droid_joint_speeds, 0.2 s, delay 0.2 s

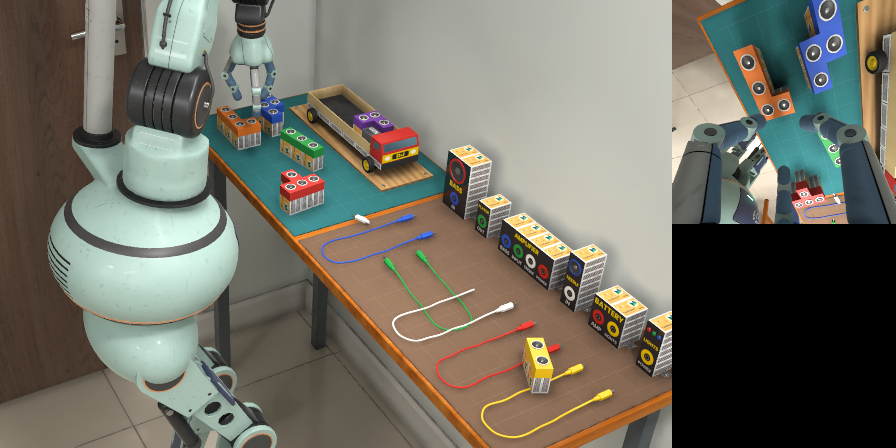R joints -46 24 118 -9 33 102, 284 314 121, 1 1 -100, 67 -75 0, 67, tips 0 -32 147, 25 14 147, -55 32 147. Torso joints 287. Base. Camera -560 -1417 1104, 44 70 -56, 86 -50 4

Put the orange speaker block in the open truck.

[-0.06, 0.14, 0.02, -0.08, -0.16, 0.22, 0.53, 0.000, 0.000, 0.000, 0.000, 0.000, 0.000, 0.000, 0.000, 0.000, 0.000, 0.000, 0.000, 0.00]
